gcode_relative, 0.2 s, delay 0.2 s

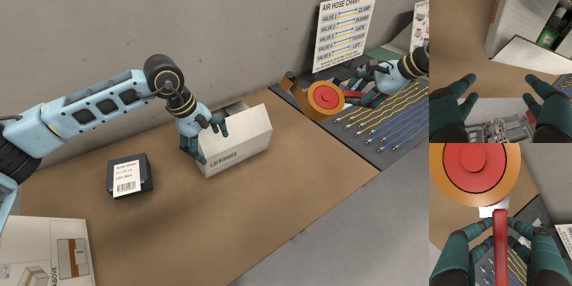R 620 -415 240, 41 29 -86, 91 -10 40, 16, tips 19 -17 130, 19 15 130, -19 16 130, -19 -16 130. L 476 13 189, 3 -37 -93, 75 -61 27, 79, tips 18 48 131, 19 -47 131, -19 -48 131, -19 48 131. Base. Head 0 49. Camera 133 -2 587, 66 0 -75, 0 -100 0

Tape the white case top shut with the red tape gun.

T1 G91 G1 X20.0 Y19.7 Z34.7 A-4.8 B-8.6 C9.4 S0.7
T2 G91 G1 X23.2 Y4.9 Z14.0 A-3.8 B3.5 C6.5 S79.4
